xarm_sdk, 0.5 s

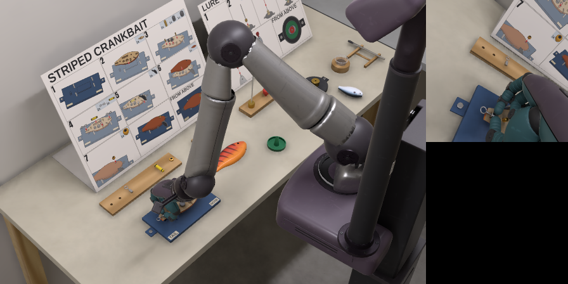R 434 220 26, -1 3 -100, 98 -20 -2, 0, tips 18 35 107, 19 54 108, 7 44 65, -10 42 58, -22 41 52. Base. Camera -303 1023 1408, 41 -57 -71, -80 -59 1
arm.set_servo_cartesian([433.7, 219.7, 26.2, -178.9, -1.6, 78.6])
arm.set_gripper_position(0)
arm.move_thumb(18.4, 35.4, 106.6)
arm.move_index(19.2, 53.9, 108.0)
arm.move_middle(6.7, 44.5, 64.5)
arm.move_ring(-10.2, 42.3, 57.5)
arm.move_little(-21.7, 41.3, 52.2)
base.move(0.0, 0.0, 0.0)

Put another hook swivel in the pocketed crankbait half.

arm.set_servo_cartesian([433.6, 219.5, 26.0, -178.9, -1.6, 78.6])
arm.set_gripper_position(59)
arm.move_thumb(18.4, 29.2, 108.8)
arm.move_index(19.0, 60.0, 108.2)
arm.move_middle(6.7, 44.6, 64.5)
arm.move_ring(-10.5, 41.7, 57.2)
arm.move_little(-21.4, 41.3, 52.1)
